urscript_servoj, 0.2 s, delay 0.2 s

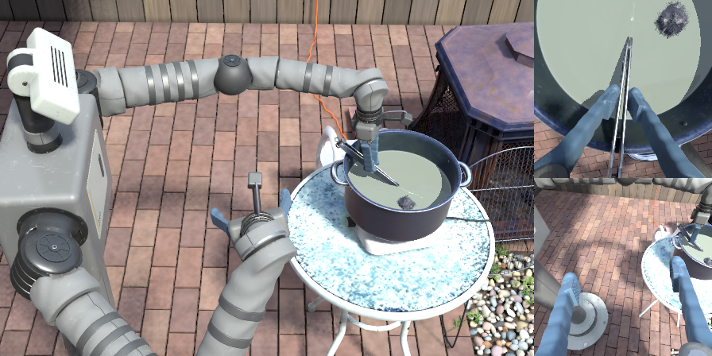R joints 64 49 -21 111 -92 111 -73, 422 -156 544, -6 84 -53, 97 16 15, 124. L joints 88 19 -96 30 -111 93 -42, 758 277 220, 12 -6 -99, -43 -90 1, 11. Camera 391 -1096 1578, 5 70 -71, 100 -6 0
servoj([1.1105, 0.8566, -0.3743, 1.9324, -1.6047, 1.9365, -1.2696]) # right
rq_move(0) # right
servoj([1.5387, 0.3245, -1.6709, 0.5278, -1.9353, 1.6221, -0.7279]) # left
rq_move(233) # left

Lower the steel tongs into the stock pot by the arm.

servoj([1.1090, 0.8568, -0.3730, 1.9324, -1.6037, 1.9357, -1.2698]) # right
servoj([1.5315, 0.3051, -1.6740, 0.4979, -1.9380, 1.6148, -0.7319]) # left
rq_move(244) # left
